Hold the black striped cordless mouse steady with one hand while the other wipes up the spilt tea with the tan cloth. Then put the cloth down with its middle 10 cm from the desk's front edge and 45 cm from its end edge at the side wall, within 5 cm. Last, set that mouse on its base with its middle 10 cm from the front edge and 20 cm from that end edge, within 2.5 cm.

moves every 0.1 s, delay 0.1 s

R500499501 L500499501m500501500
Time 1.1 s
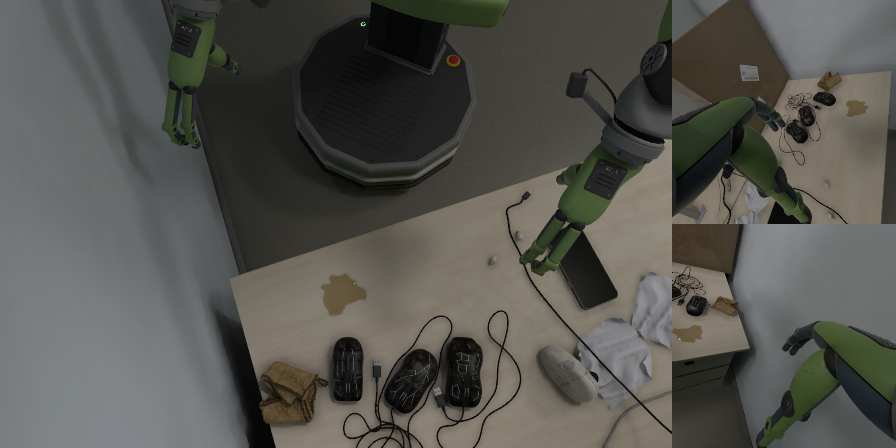C572 R455668351500600500456500410118t515472641i523610644m506610644e451573461 L578669305500600500544500590118t515527641i523390644m506390644e615571408

L492502497498503499500t500495502i500506500m500506500
L480508490495507498500t500489502i500512500m500512500
L465515482493511496500t500489501i500512500m500512500
L453521476492512495500t500492503i500512500m500512500
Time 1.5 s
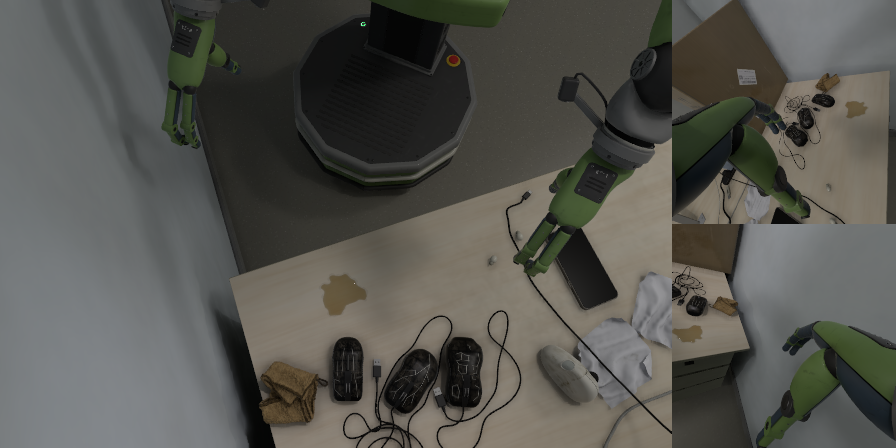C572 R455668351500600500456500410118t515472641i523610644m506610644e451573461 L573672301502600496549502587101t515517643i523401644m506401644e614572404

L446523472491513495500t500489500i500512500m500512500
R499499502 L444525471491513496500t500487501i500505500m500506500
L444524470490514496500t500491500i500503500m500501500
L444525470490514496500t500505498i500503500m500502500
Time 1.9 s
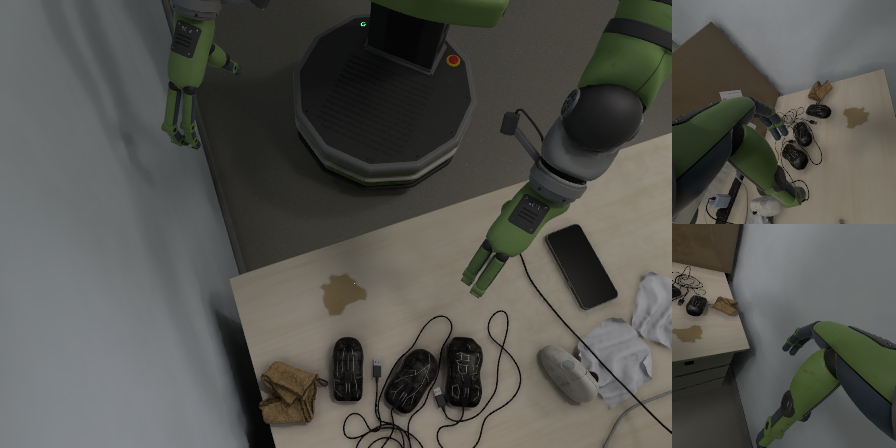C572 R455668351500600500456500410118t515472641i523610644m506610644e451573461 L553681289506599485564508577082t515507647i523411644m506410644e605578391

L444525470490514495500t500500497i500505500m500505500
L444525470491513495500t500498500i500502500m500501500
L444525470491513495500t500488503i499509499m500504499
L445525470491513496500t500501499i500501500m500502500
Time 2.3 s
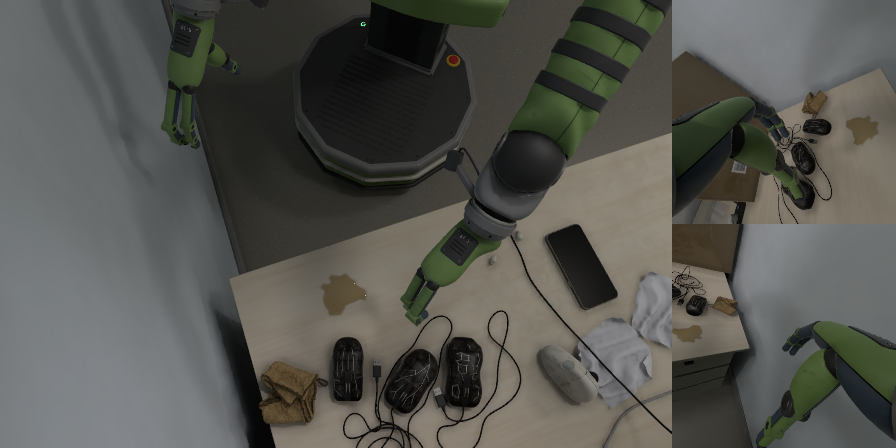C572 R455668351500600500456500410118t515472641i523610644m506610644e451573461 L537688280509596475574511566074t515504646i523417644m506414643e593587379

L445525470490513496500t500499498
L445525470490513496500t500498500i500503500m500503500
L445526470490514496500t500483504i499513498m500507499
L446526470491514496500t500498500i500499500m500499500
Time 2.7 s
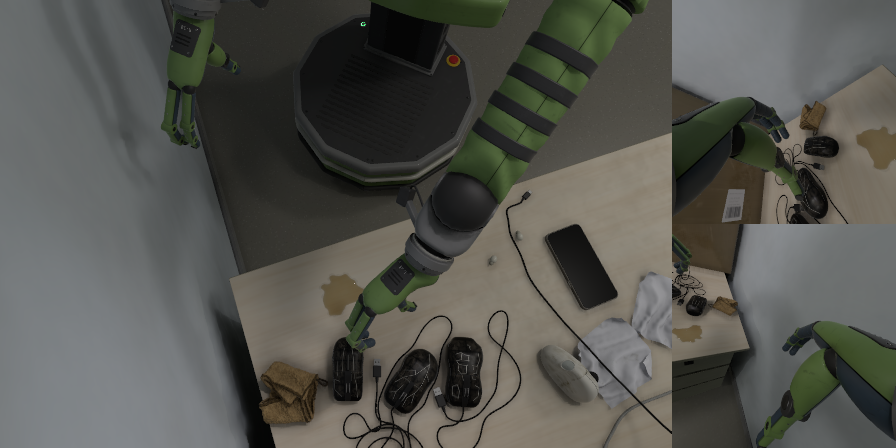C572 R455668351500600500456500410118t515472641i523610644m506610644e451573461 L518697269509593464584513553063t515499646i522423643m506419643e582599368

L446526470491514496500t500504499i501493501
L447527470490513496500t500508498i501491501
L447528470490513496500
L448530470490513496500
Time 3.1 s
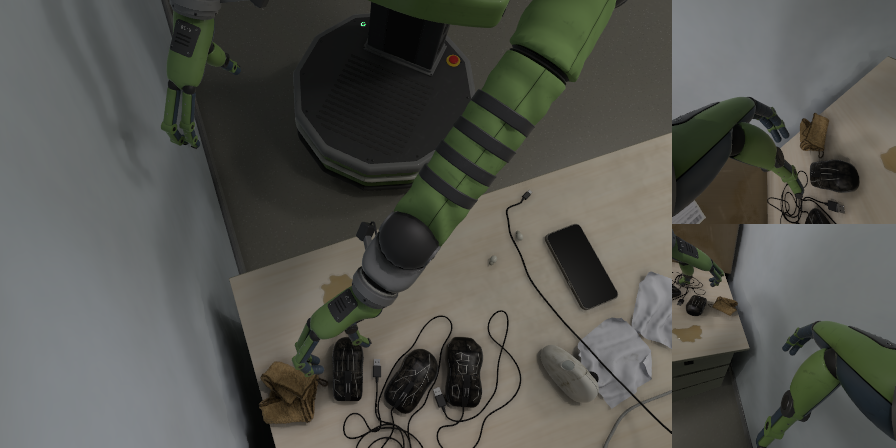C572 R455668351500600500456500410118t515472641i523610644m506610644e451573461 L500706258507588453592513538072t515503645i523416644m506416644e572617359

L453530471490514495500
L460530474490514495500
L470527479490513496500
L478523484491513496500
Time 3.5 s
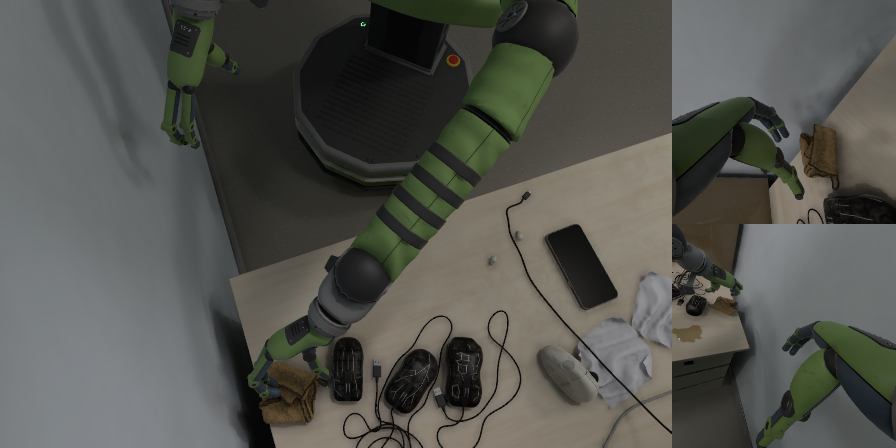C572 R455668351500600500456500410118t515472641i523610644m506610644e451572461 L485716248504583444597510521073t515503645i523415644m506416644e565640353

L487516489493510497500
L494509495
hold
L499500501499501500500
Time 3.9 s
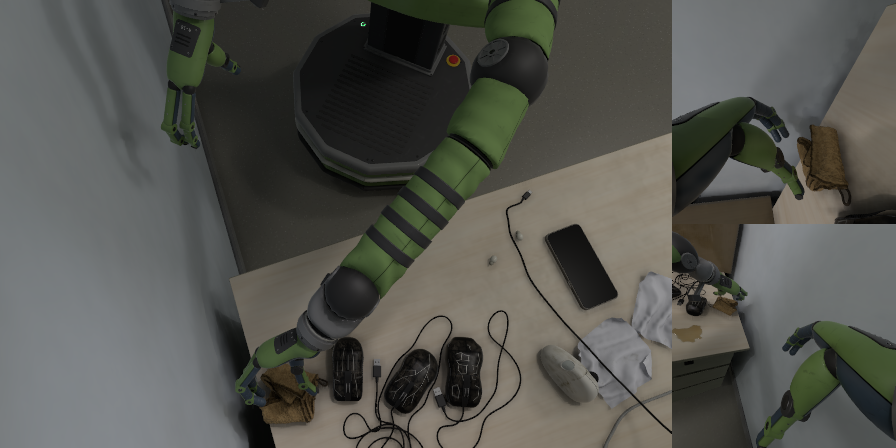C572 R455668351500600500456500410118t515472641i523610644m506610644e451572461 L482720245501579439599508512073t515503645i523415644m506416644e563651352

hold
L500499501
hold
L501501501
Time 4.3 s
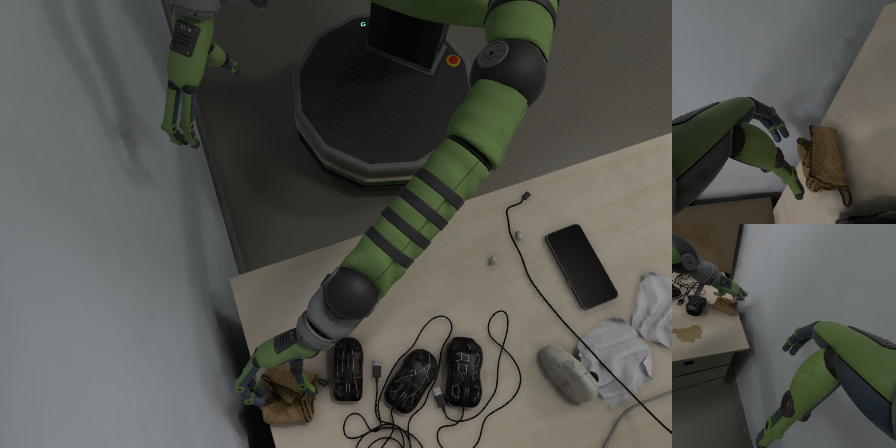C572 R455668351500600500456500410118t515472641i523610644m506610644e451573461 L482721244501579438599508512073t515503645i523415644m506416644e563651352

L501511502
L501521502499500500500
L501528502
L501528501
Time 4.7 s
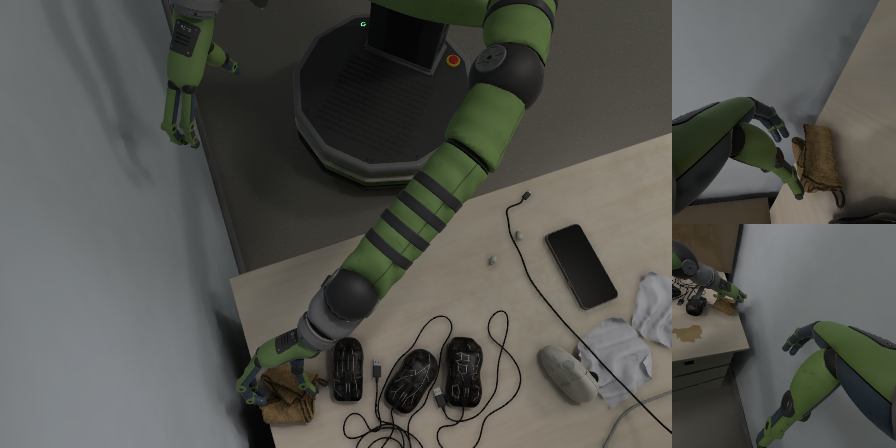C572 R455668351500600500456500410118t515472641i523610644m506610644e451573461 L482726245501578438599508512073t515503645i523415644m506416644e563655352

L501523501
L501516501
L501508501
L500503502
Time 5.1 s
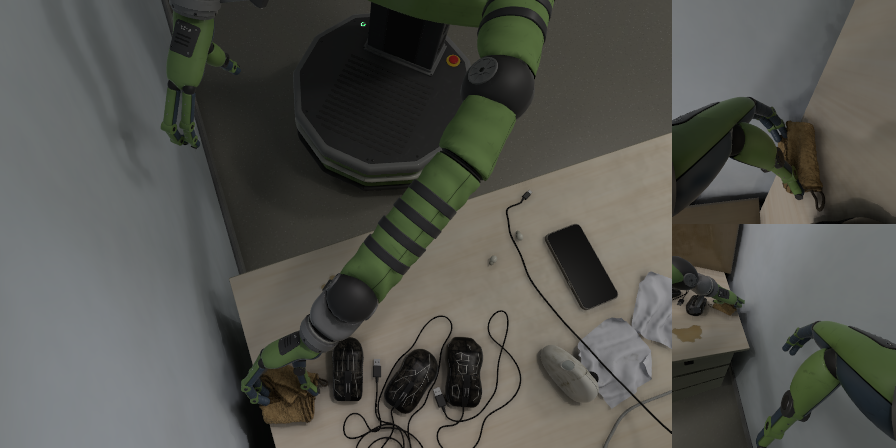C572 R455668351500600500456500410118t515472641i523610644m506610644e451572461 L482733244501578438599508512073t515503645i523415644m506416644e562660352

hold
hold
hold
hold
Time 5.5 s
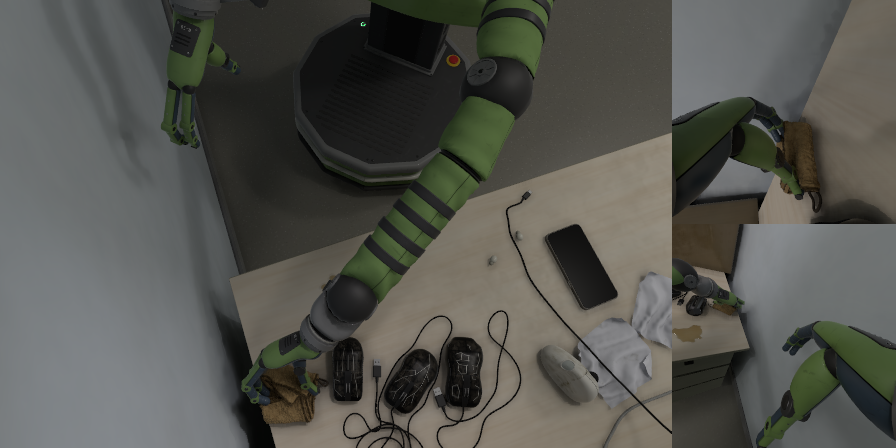C572 R455668351500600500456500410118t515472641i523610644m506610644e451572461 L482733244501578438599508512073t515503645i523415644m506416644e562660352

L500498503
L500497503
hold
L500498502500500501500
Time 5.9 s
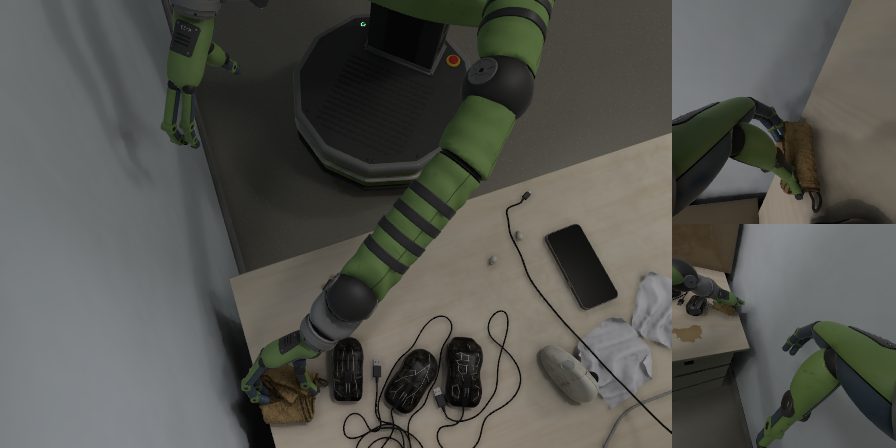C572 R455668351500600500456500410118t515472641i523610644m506610644e451573461 L482733245501578438599508512073t515503645i523415644m506416644e562659352

hold
hold
hold
L501501502t500499500i500503500m500503500
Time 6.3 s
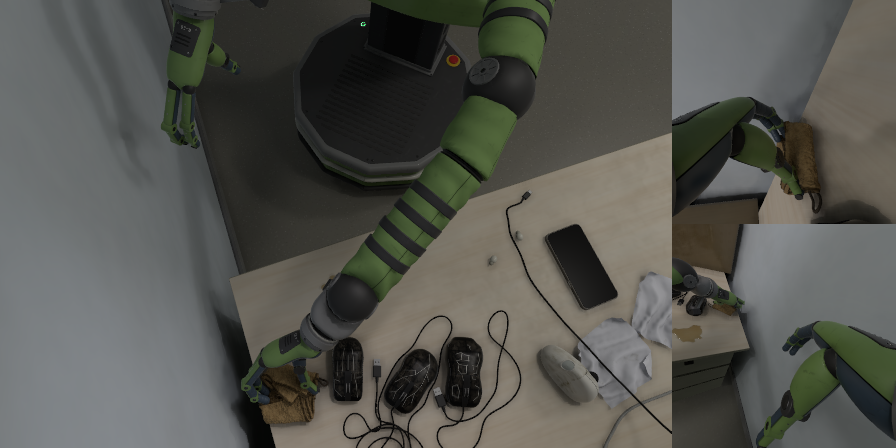C572 R455668351500600500456500410118t515472641i523610644m506610644e451573461 L482733245500578438599509512073t515503645i523415644m506416644e562660352

L501504502t500497500i500505500m500505500
Lt500496500i500505500m500505500
L500502501t500496500i500505500m500505500
Lt500495501i500505500m500505500
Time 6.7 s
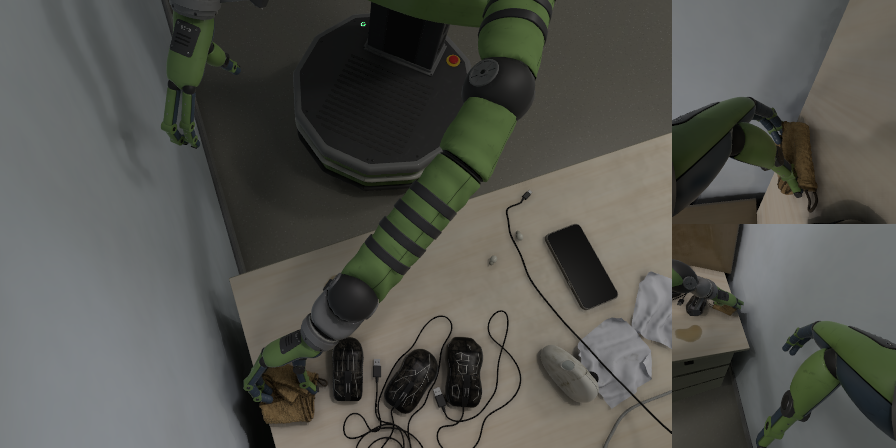C572 R455668351500600500456500410118t515472641i523610644m506610644e451573461 L482734245500578438599509512063t515499645i523421644m506421644e562660352

Lt500495501i500505500m500505500
Lt500495501i500505500m500505500
Lt501495501i500505500m500505500
Lt501496500i500505500m500505500
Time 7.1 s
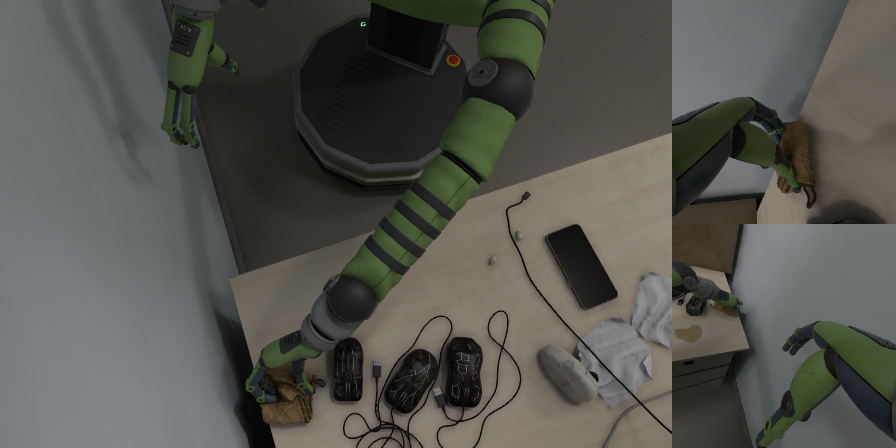C572 R455668351500600500456500410118t515472641i523610644m506610644e451573461 L482734245500578438599509512051t514494646i523428644m506428644e562661352

Lt501496500i500505500m500505500
Lt500495500i500505500m500505500
Lt500495500i500505500m500505500
Lt500495500i500505500m500505500
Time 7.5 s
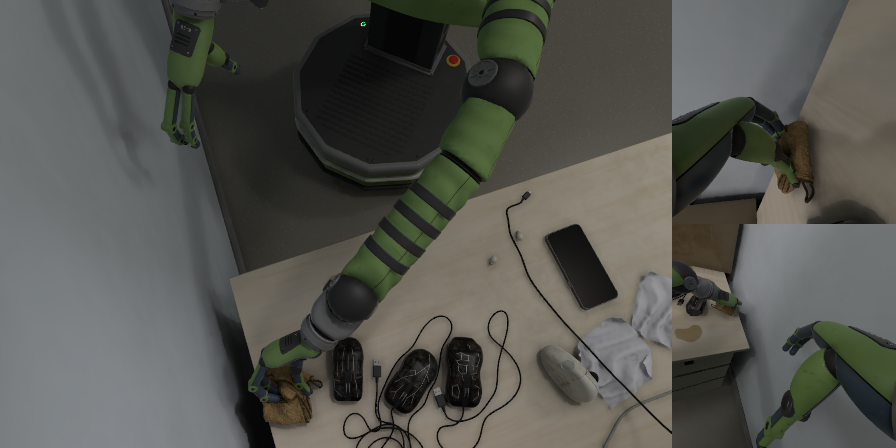C572 R455668351500600500456500410118t515472641i523610644m506610644e451573461 L482734245500578438599509512039t514488646i523434644m506435644e562661352

Lt500495500i500505500m500505500
Lt500495500i500506500m500505500
Lt500495500i500506500m500505500
Lt501495500i500506500m500505500
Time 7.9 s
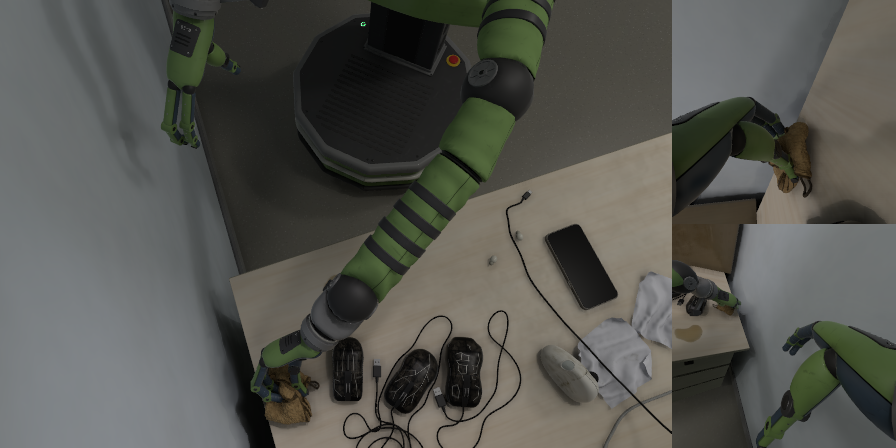C572 R455668351500600500456500410118t515472641i523610644m506610644e451573461 L482734245500578438599509512026t514482646i523441644m506440644e562661352

Lt501495500i500506500m500505500
Lt501495500i500507500m500505500
Lt500495500i500507499m500506500
Lt501500500i499508499m500506499
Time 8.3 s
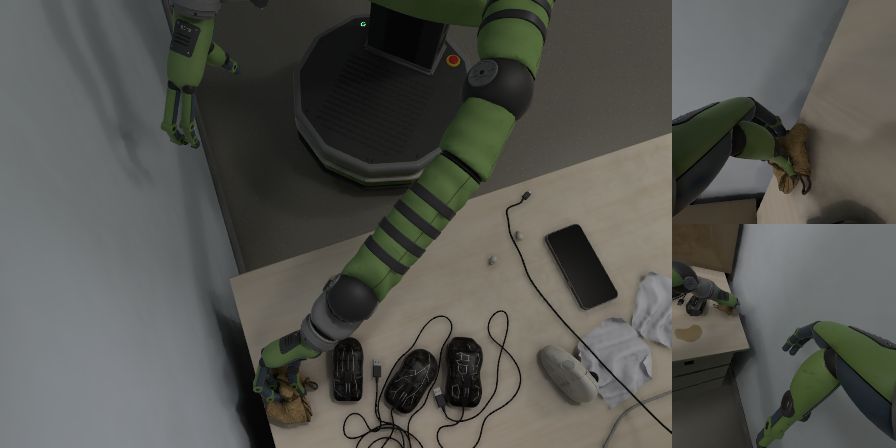C572 R455668351500600500456500410118t515472641i523610644m506610644e451573461 L482734245500578438599509512018t515479647i524446645m506445645e562661352

Li499503499m500507499
Lm500507499
Lt500499500m500506499
Lm500507499
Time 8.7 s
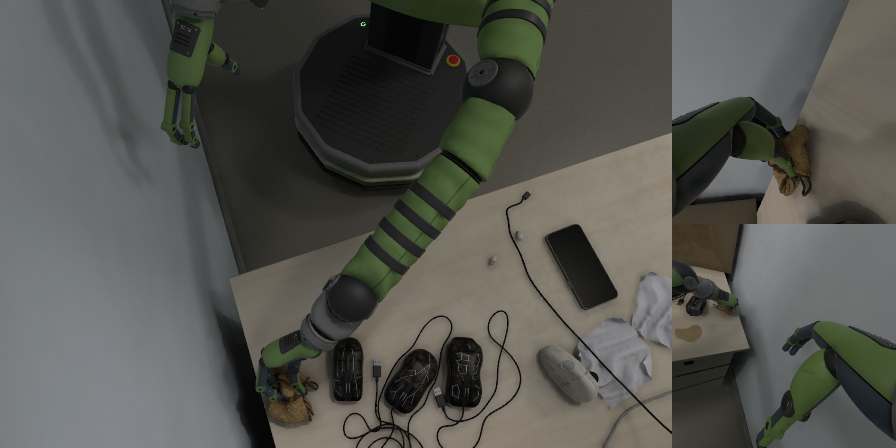C572 R455668351500600500456500410118t515472641i523610644m506610644e451573461 L482734245500578438599509512018t515481647i523447645m506450645e562661352

Lt500496500i499504498m500502498
Lt501489501i499508497m500504497
Lt501483500i498511495m500505496
Lt501482501i498511496m500506497
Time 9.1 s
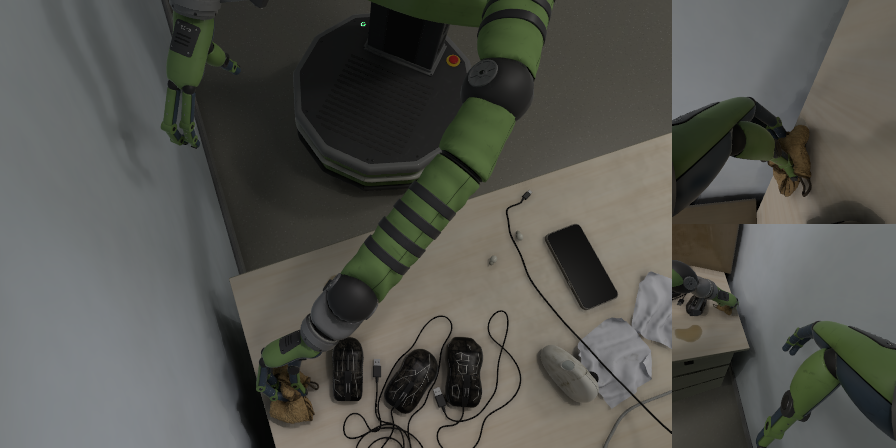C572 R455668351500600500456500410118t515472641i523610644m506610644e451573461 L482734245500578438599509512014t514479647i523450643m506451644e562661352

Lt501483500i498510496
Lm499507497
hold
hold
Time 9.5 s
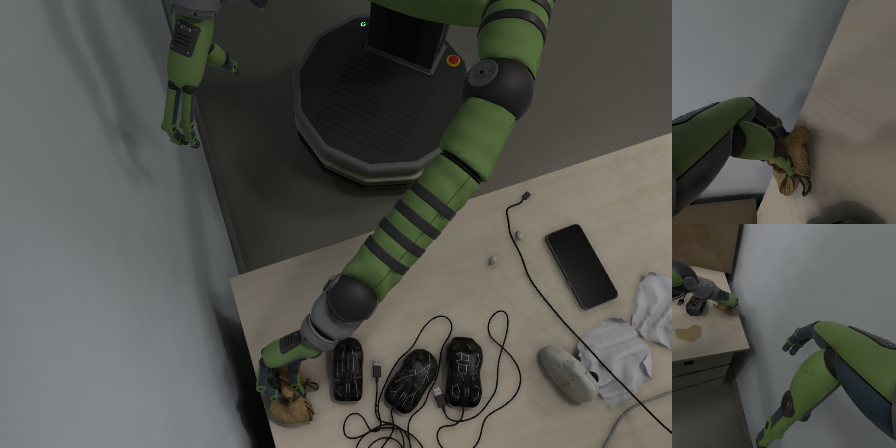C572 R455668351500600500456500410118t515472641i523610644m506610644e451573461 L482734245500578438599509512013t514479647i523451644m506451644e562661352

hold
L500488503
L499478506
L496470517
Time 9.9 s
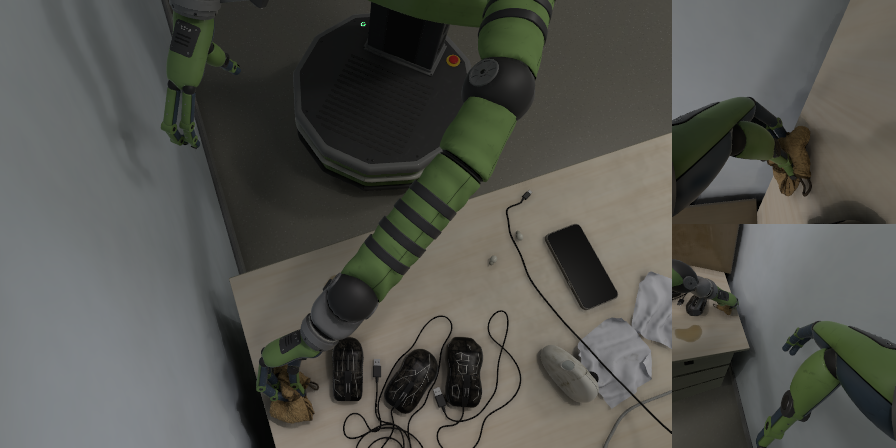C572 R455668351500600500456500410118t515472641i523610644m506610644e451573461 L482732245500578438599509512013t514479647i523451644m506451644e563658352

L493471532t502484500
L490480548
L489489558
L489497564
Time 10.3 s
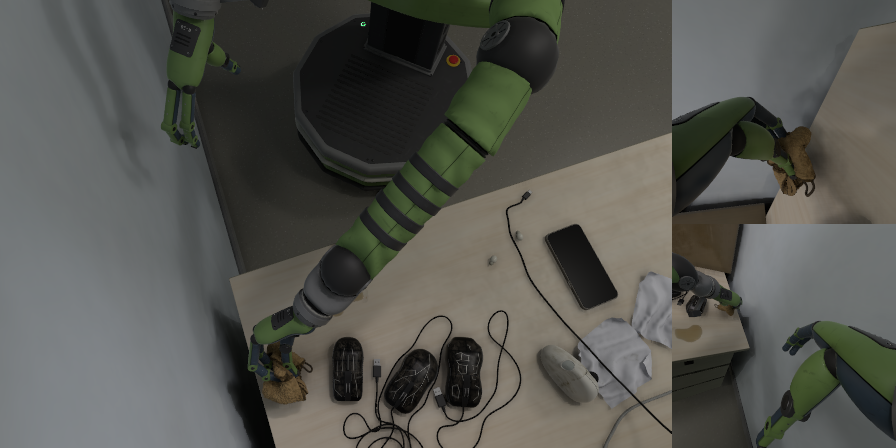C572 R455668351500600500456500410118t515472641i523610644m506610644e451573461 L478725258500578437599510511012t514479647i523451644m506451644e561636355

L491501563
L493508555
L495516543
L497521527
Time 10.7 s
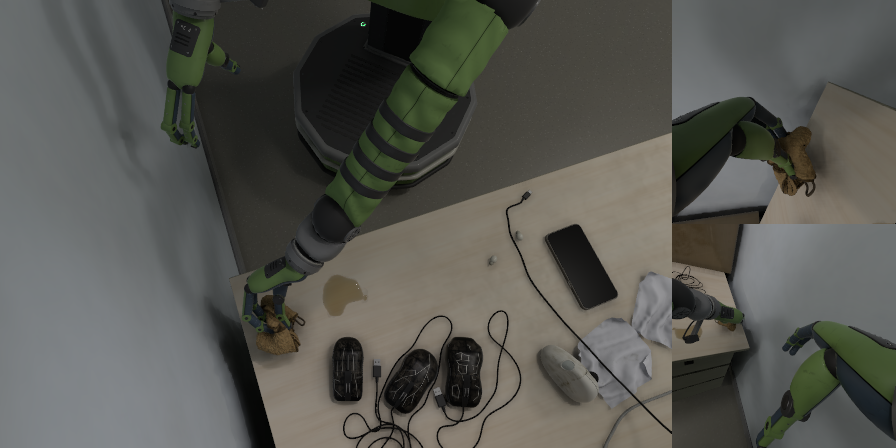C572 R455668351500600500456500410118t515472641i523610644m506610644e451573461 L475727277500578438599510512012t514478647i523451644m506451644e549620365

L498521515
L499515506t502491500i499502498m500499498
R501499501 Lt501503500i500487500m500486500
L500502501t501511499i500480500m500479499
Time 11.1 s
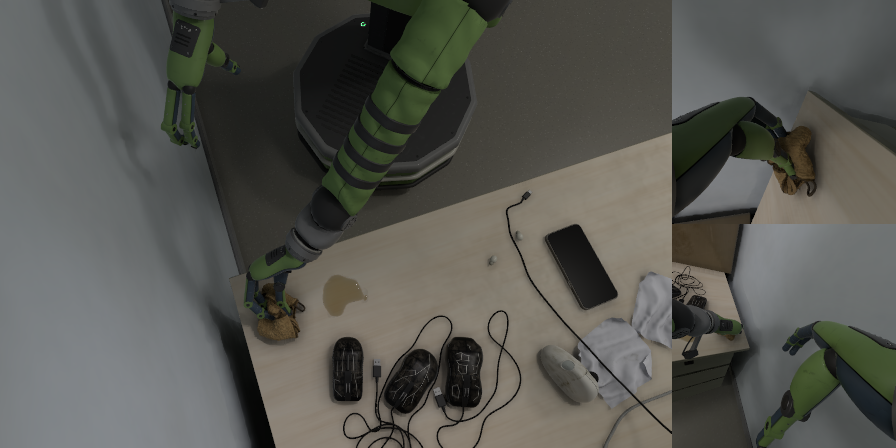C572 R455668351500600500456500410118t515472641i523610644m506610644e451573461 L475733281500578438599509512018t514478647i523446644m506446644e545622366

Lt501514499i500480500m500481500
hold
Lt500504500i500496500m500496500
hold
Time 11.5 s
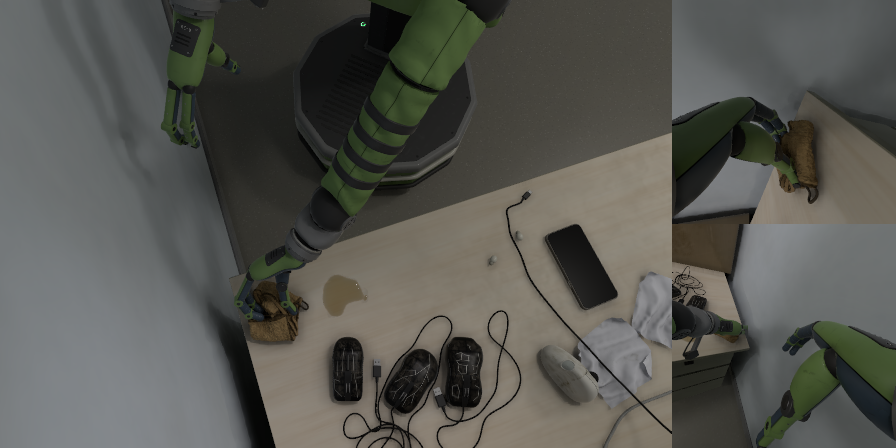C572 R455668351500600500456500410118t515472641i523610644m506610644e451573461 L475733281500578438599509512049t515491646i523427644m506427644e545622366

hold
Lm500501500
hold
hold
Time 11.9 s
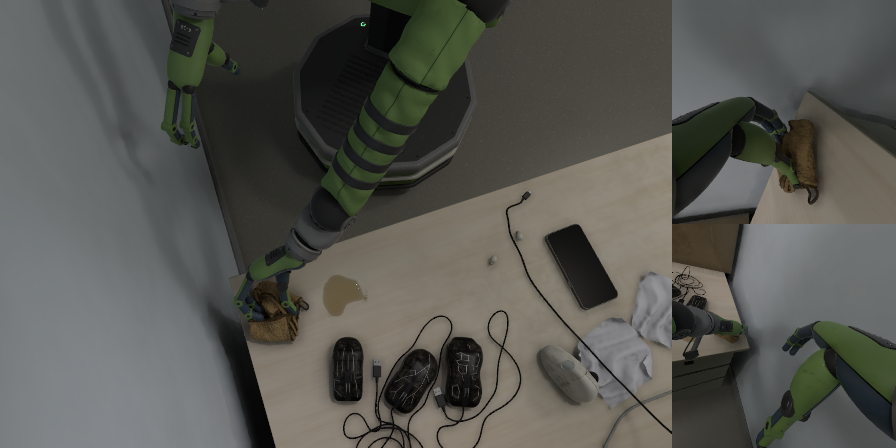C572 R455668351500600500456500410118t515472641i523610644m506610644e451573461 L475733281500578438599509512049t515491646i523427644m506428643e545622366

hold
hold
L501499500
hold
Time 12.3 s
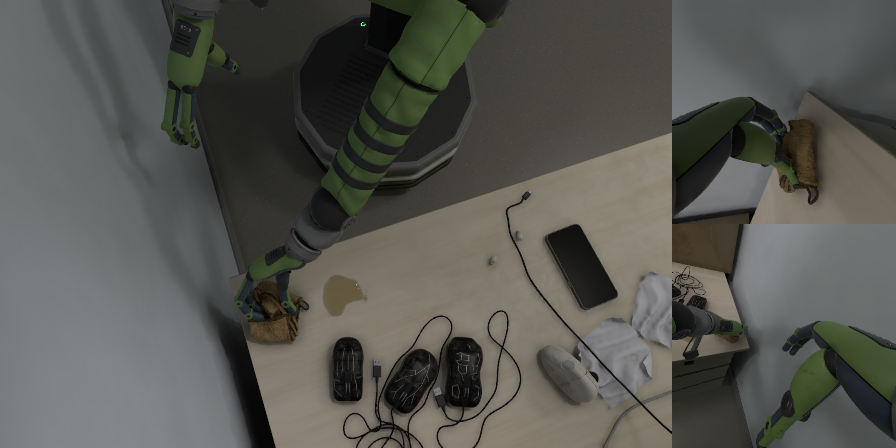C572 R455668351500600500456500410118t515472641i523610644m506610644e451573461 L475733281500578438599509512049t515491646i523427644m506428643e545622366

hold
hold
R500504496498502493500t500503501i500497500m500497500 L501498501t500503499i500497500m500496500
R500508491496504487500t500508502i500492500m500492500 L501497501t500509498i500491500m500491500
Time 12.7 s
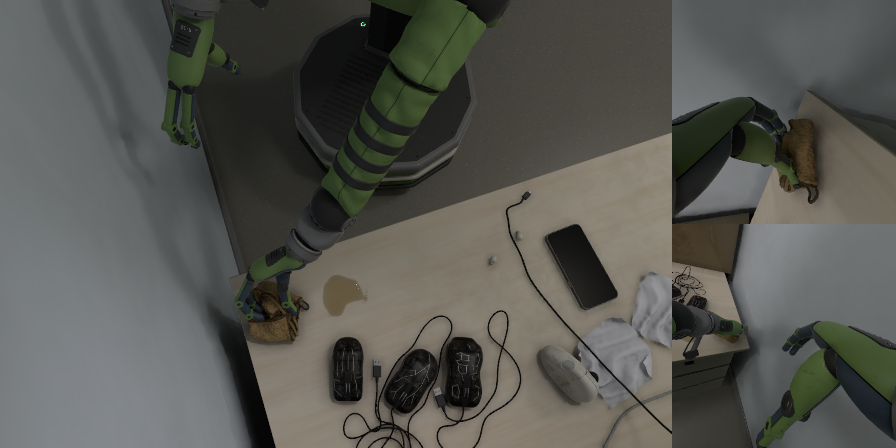C572 R456669351501600500456501410118t515473641i523609644m506610644e450573461 L475733280500578438599509512050t515492646i523426644m506427644e545622366

R500514483495506482500t500510502i500488500m500488500 L501494501t500514498i500486500m500486500
R503519476494507481500t500509503i500488500m500488500 L500492502t500512498
R506527465494507481500t500511501i500488500m500488500 L500487503
R509533457493507481500t500509500i500488500m500488500 L501483504
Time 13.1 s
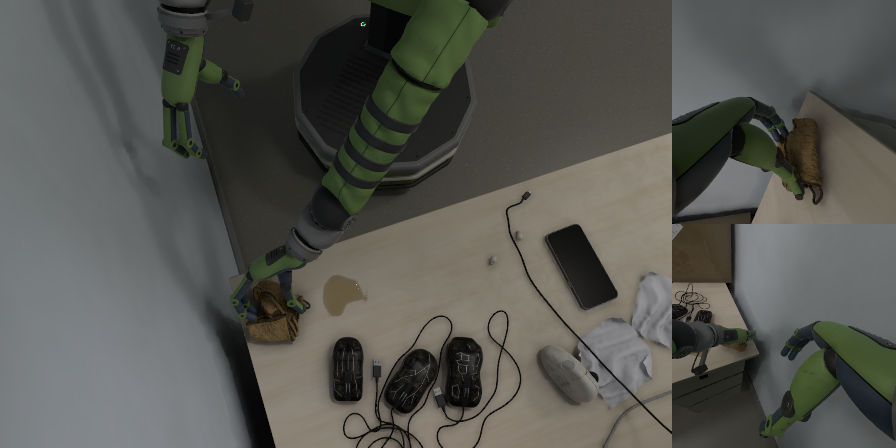C572 R457675343522597493450505414093t515486645i523594644m506594644e446577456 L475731281500578438599509512077t515505644i523413644m506413644e546621366

R510537452493507483500i500495500m500495500 L502475503502501499500
R510539451493508484500t500504500i500495500m500495500 L505468501505503499500
R511539450492508486500t500503497m500496500 L514463494507504499500
R512539450492509487500t500508499m500497500 L525465485507504500500
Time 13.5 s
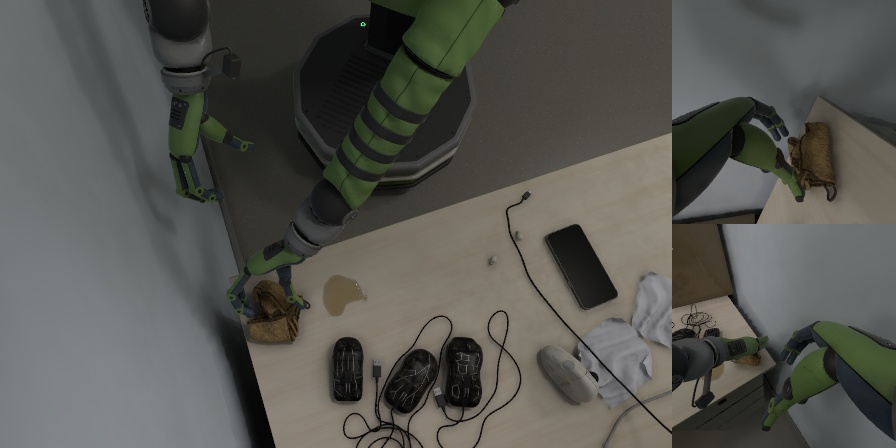C572 R461687326539591484444509417079t515492644i523585644m506586644e444588441 L476722281499581441599508510078t515506644i523413644m506413643e553615365

R513539449491508489500t500504501i500495500m500498500 L535473475507504500500
R514539450491508491500t500501500i500499500m500499500 L541483468507504500500
R514539450490508493500t500501500i500501500 L544492463507504500500
R514539450489508495500 L545496461507504500500
